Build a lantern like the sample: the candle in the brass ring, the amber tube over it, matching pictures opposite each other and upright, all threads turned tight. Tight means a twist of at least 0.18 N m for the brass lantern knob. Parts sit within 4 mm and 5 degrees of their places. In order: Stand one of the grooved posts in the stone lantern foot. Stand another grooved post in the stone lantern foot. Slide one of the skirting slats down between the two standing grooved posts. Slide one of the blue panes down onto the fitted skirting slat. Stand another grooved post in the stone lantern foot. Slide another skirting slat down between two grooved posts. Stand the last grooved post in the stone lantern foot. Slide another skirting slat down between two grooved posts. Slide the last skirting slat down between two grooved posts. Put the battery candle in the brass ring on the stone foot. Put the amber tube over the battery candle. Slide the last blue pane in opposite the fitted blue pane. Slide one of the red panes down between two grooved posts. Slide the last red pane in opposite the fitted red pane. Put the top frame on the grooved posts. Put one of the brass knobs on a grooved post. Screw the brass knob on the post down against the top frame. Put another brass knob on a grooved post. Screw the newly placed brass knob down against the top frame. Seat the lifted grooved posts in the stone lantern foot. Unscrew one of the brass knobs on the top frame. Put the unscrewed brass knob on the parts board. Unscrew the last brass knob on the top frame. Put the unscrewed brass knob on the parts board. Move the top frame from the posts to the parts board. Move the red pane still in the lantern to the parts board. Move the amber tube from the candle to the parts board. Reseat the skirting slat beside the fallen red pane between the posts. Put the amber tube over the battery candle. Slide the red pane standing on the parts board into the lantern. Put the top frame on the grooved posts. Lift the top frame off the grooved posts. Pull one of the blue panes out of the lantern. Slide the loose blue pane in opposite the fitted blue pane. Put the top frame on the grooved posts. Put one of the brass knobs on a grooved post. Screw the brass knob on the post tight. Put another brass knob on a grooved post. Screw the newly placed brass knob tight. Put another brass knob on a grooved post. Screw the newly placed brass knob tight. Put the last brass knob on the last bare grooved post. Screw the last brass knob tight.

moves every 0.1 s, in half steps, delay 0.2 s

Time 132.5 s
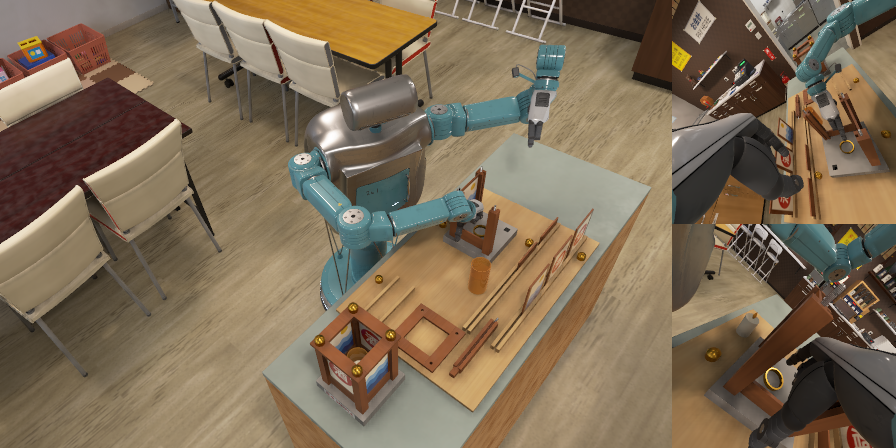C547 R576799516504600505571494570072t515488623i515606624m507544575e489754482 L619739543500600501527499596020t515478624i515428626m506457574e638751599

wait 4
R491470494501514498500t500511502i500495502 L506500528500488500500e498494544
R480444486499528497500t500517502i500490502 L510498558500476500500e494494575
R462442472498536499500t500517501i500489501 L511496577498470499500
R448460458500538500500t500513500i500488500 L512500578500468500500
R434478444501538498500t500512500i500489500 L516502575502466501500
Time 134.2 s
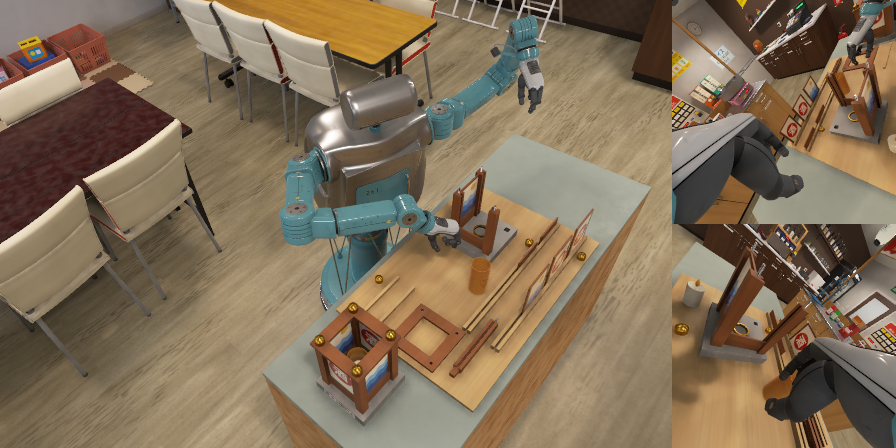C547 R552787485508600500599492507019t515524624i515572626m507543574e453738475 L627738584500600500468500595020t515478624i515428626m506457574e622751643

R543500412498538499500t500501500i500498500m499500500 Le483496515
R553502409498538499500
R557504411498540499500m500500501
R560504414499540497500
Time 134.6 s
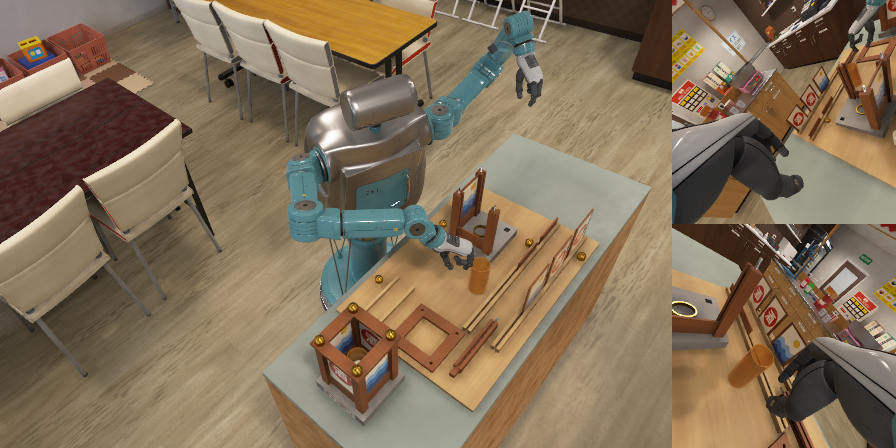C547 R558787469508600498598492483013t515527624i515567625m506543573e458737476 L628738591500600500459500591020t515478624i515428626m506457574e612748653

R559506416499538497500
R555516421498538499500e583514524
R549526431498538499500
R535550454498536499500
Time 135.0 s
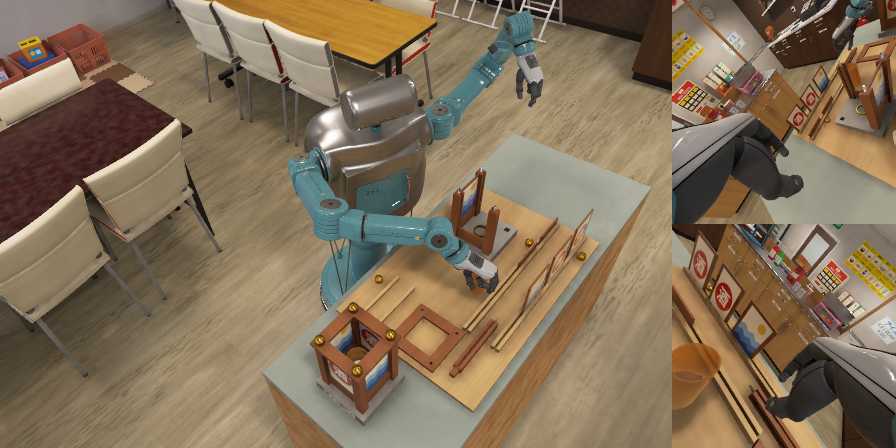C547 R571788447508600496588491453016t515525625i515568626m506543574e474740478 L628738591500600500459500591020t515478624i515428626m506457574e612748653

R518574475498530499500
R508578490496520499500
R503568499498510499500
R501542503
